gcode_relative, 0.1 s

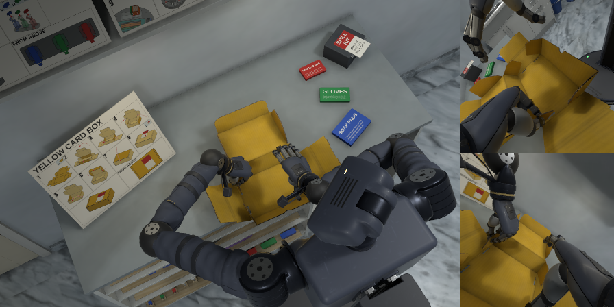R 388 -16 996, 21 5 -98, 98 -4 20, 96, tips 15 -36 106, 21 130 107, 4 131 108, -12 131 104, -31 125 83. L 470 124 914, 4 20 -98, 14 97 20, 0, tips 16 -39 124, 17 -51 125, 6 -45 63, -10 -42 56, -22 -42 51. Base. Camera -132 301 2530, 40 -11 -91, -45 -89 -9

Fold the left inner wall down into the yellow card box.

T2 G91 G1 X-4.0 Y0.6 Z-3.7 A0.0 B0.0 C0.0 S0.2
